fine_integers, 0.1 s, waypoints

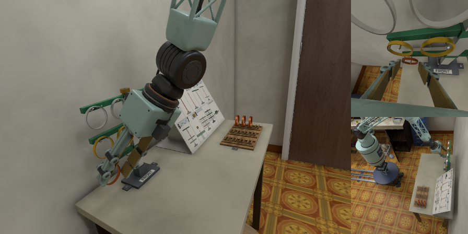R 1016 38 109, 53 29 -80, 0 -94 -34, 67. Camera 622 302 404, 53 -78 -33, -84 -53 -10
101642,3798,10851,-26947,1357,-7667,6721

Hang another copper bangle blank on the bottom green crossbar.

97268,3113,11585,-26937,1378,-7739,6721
